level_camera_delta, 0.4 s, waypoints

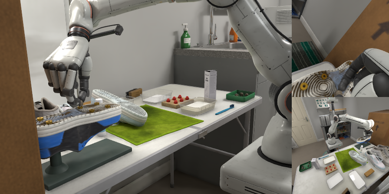R -196 211 772, 0 100 -3, -22 -3 -97, 2, tips 24 49 155, 26 81 157, 9 63 90, -14 60 80, -31 59 73. Base. Camera 1072, -1 24 97, 100 3 0

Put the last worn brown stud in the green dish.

R516467515500504500498t501507497i501492496m500500501r500500500l501500501 B500500500
